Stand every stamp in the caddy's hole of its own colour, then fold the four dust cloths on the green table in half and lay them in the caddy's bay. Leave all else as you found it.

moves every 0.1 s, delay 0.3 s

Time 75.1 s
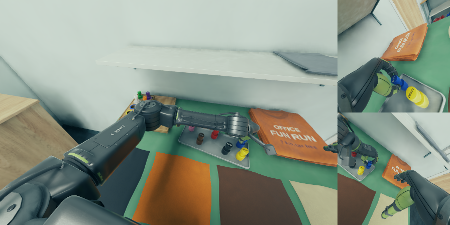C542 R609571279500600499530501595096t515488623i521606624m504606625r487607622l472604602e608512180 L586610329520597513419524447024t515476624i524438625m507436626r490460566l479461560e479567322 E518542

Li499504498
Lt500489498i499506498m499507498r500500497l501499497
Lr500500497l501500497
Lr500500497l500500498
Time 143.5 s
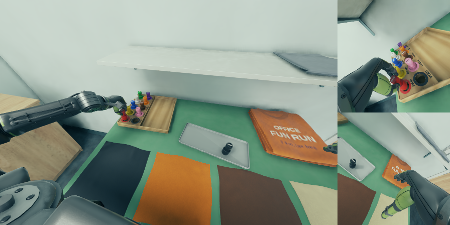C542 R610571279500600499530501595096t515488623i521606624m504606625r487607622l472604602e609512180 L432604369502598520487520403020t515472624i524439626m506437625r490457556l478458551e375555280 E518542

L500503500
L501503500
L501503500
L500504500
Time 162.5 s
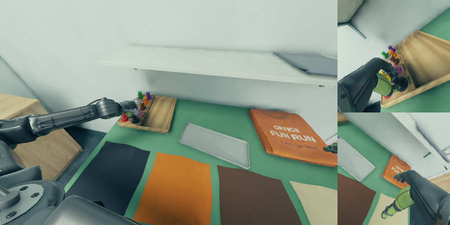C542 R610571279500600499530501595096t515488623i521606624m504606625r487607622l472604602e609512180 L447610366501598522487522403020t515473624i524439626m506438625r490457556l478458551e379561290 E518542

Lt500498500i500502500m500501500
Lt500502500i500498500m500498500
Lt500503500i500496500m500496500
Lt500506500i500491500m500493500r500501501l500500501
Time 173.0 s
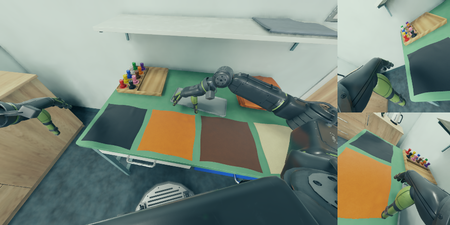C550 R515607347494600494407497536096t515488623i521606624m504606625r487607622l472604602e604569303 L393588315498599514514514402096t515512623i521396625m504394625r487393621l471396602e365552215 E488550

R484502497503493499500
R491501498502496499500
R496499498501498499500
hold
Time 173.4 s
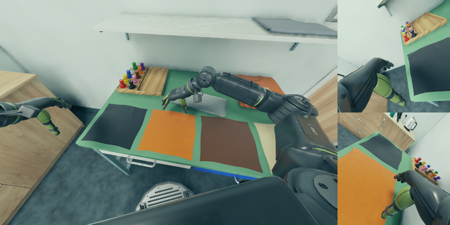C550 R504609346499600499402500521096t515488623i521606624m504606625r487607622l472604602e596570310 L393588315498599514514514402096t515512623i521396625m504394625r487393621l471396602e366552215 E488550

R501499499
hold
hold
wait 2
R502498498
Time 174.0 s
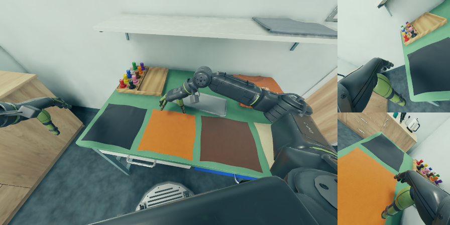C550 R503609346500600500402500519096t515488623i521606624m504606625r487607622l472604602e595570311 L393588315498599514514514402096t515512623i521396625m504394625r487393621l471396602e365552215 E488550

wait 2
L502499499i500499500r500501500
L505499498500502500500
Rt500501500i500499500r500499500l500499500 L508500498500505500500t500499500i500501500r500501500
R500500499t500506502i500497501m500498500 L513501497500507501500i501500500m500501500
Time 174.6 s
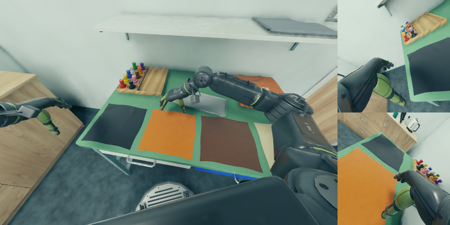C550 R503609346500600500402500519096t515488623i521606624m504606625r487607622l472604602e595569311 L393588315498599514514514402096t515512623i521395625m504394625r487393621l471396602e365552215 E488550

Rt500502501i500498501m500497500r500498500l500499501 L518503497499510501500t500498501i500501501r500502500l501501501
R501501499i500499500m500498500l500498502 L522504496499513501500m500502500
Ri500499500m500498500r500498500 L525504495500514501500t500498501i500502501m500503500r500502500l500502501
R501500500t500501500l500499501 L528504495500515501500m500503500l500501501
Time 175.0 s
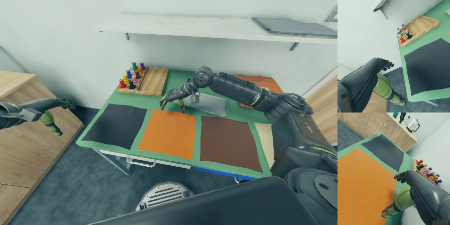C550 R503609346500600500402500519096t515491624i521604625m504605625r487606622l472603602e595570311 L397588314499599513506514401096t515511623i521395625m504394625r487394621l471396602e365552215 E488550

R501500500m500499500r500498500l500501500 L529504495499516501500t500498501i500501500m500503500r500502500l500501501
R501501499t500507501i500502499m500498500l500501500 L529504495499517501500t500494501m500501500
Rt500502500i500502499m500497500r500498500l500499501 L528505495499516501500t500497500i500502500m500503500r500503500l500501501
R501500499t500505501i500503499m500498500r500498500 L528505495499516501500t500497501m500501500
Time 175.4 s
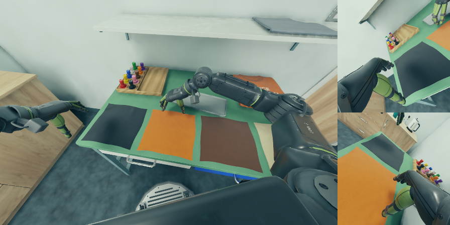C550 R503609346500600500402500519094t515492624i521598626m504603625r488603622l472601604e595570311 L410591313500599512480512403096t515509624i521398625m504398625r487397621l472399604e365554219 E488550

R500500499t500511501i501500500m500497500r500497500l500498501 L528505495499516501500t500499500i500502500m500503500r500503500l500501500
R500500499t500499500i500503499m500498500 L529504495499516501500t500499500m500501500
R501500499t500497499m500497500r500498500l500499500 L529504495499516501500t500500499i500503500m500503500r500502500
R501501499i500504498 L528505495499516501500i500502500m500502500l500501501
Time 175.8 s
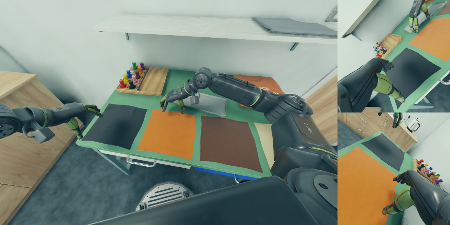C550 R503610346500600500402500519084t515499625i521596627m504600625r488600622l472599605e595570311 L422594311501599510457510410089t515504625i521401626m504400625r487400621l472401605e365556225 E488550

Rt500500499i500504498m500498500r500498500 L528505495499516501500t500494501i500504500m500503500r500503500l500502501
R500500499t500501500r500498500l499502499 L528505495499516501500t500498500i500501500m500501500r500502500
R500500499i500506498r500497500l499501499 L528504496499516501500t500494500i500503500m500502500r500503500l500502501e504505523
R501501500t500511501i500503499m500497500 L529505496499517501500t500502500i500500499m500501500l500501501e505507524
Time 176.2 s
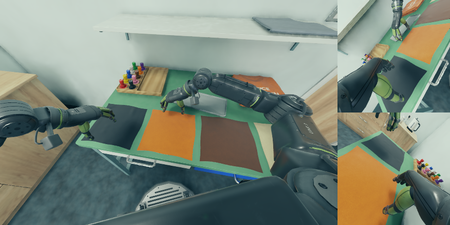C550 R503611346500600500402500519084t515497624i521595627m504597625r488598622l473595607e595570311 L434596309502600508436507423084t515502625i521404626m504403625r488403621l472402606e366560233 E488550

Rt500503500i500505498r500498500l500501500 L529505495500517501500t500496500i500503500m500503500r500503500l500502501e508510525
R501500499t500503500i500502499m500499500l499503499 L529505495499516500500t500499500i500500501m500501500e509508526
R500500498t500513500i500499500m500495500r500498500l500501500 L528504495499516500500t500494500i500503501m500502500r500502500l500502501e510508526
R500500499t500499500i501499498m500498500r500498500 L528504495499516501500t500503499i500500499m500501500
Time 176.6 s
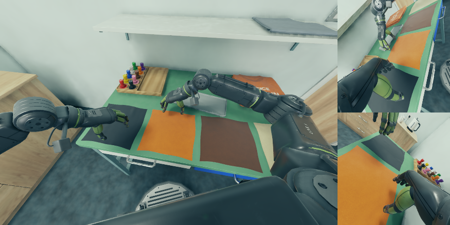C550 R503611346500600500402500519076t515504625i520595627m504594625r488595622l473593608e595571310 L447599307502600506419505442079t515500625i521407625m504405625r488406621l472405607e369564244 E488550

R500500499t500503500i501507498m500498500 L528505495500516501500t500498500i500503500m500502500r500503500l500503501
R500501499t501512499i500499500m500495500r500498500l500499500 L528505495500516501500t500500499i500501499m500504500r500502500l500502501
R500501499t500498499i500500499m500498500r500497500l500498501 L528505495499516501500t500497500i500501500m500502500r500503500l500502501
Rt500496500i500501499m500499500 L528504495499516501500i500502500m500504500
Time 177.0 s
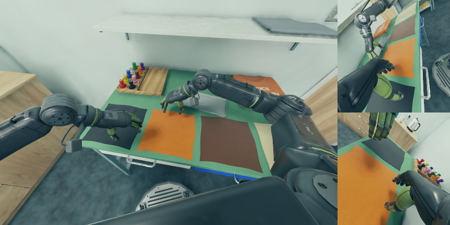C550 R503612346500600500402500519071t515506625i521594627m504591625r488593622l473594608e595571310 L459601306503600504407504463075t515498625i521409625m504407625r488408621l472407608e374568256 E488550

R500500499t499492500i500502498m499500500r500497500l500498501 L528505495499516501500t500496500i500503500m500502500r500503500l500502501
R500501499t500498500i500503499m500499500 L528505495499516501500t500498500m500503500
Rt500508500i500498501m500498500r500498500l500498501 L528505495499516501500t500496500i500502500m500501500r500502500l500503500
R501500499t500500499i500495500 L528505495499516501500t500499500i500502500m500503500l500502500
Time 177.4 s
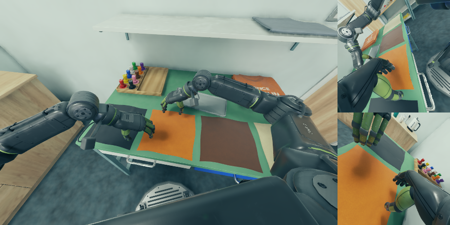C550 R503612346500600500402500519070t515507625i521596626m504589625r488590621l473592608e595571310 L471604304502600502401502487068t515494625i521411625m504411625r488412621l472409609e382571268 E488550

R500500499t500499500i500490500m500498500r500498500l500498500 L528506495500515501500t500496500i500503500m500501500r500502500l500501500
R500500499t500506500i500498500m500497500 L526508495500512500500t500499500i500502500m500503500
R500500499t500499500i500498500m500499500r500498500l500499500 L523510496500508500500t500495500i500503500m500501500
R500500499t500502500m500499500 L519510497500504500500t500501500i501500500m500501500
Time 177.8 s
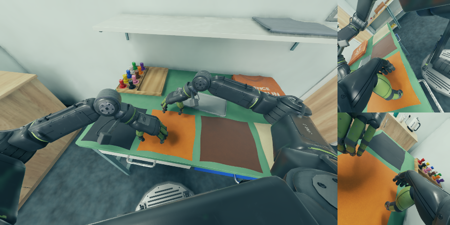C550 R503613345500600500402500519065t515509624i521592626m504587625r488588621l473590609e595571310 L482606302500600500400500508063t515492625i521414625m504413625r488413621l472412609e390573277 E488550

Rt500506500i500494500m500498500l500499500 L516510497i500499500
Rt500498500i500496500m500499500 L512509498i500499500e509503505
R499499499 L508506498
Rm500501500 L503503499
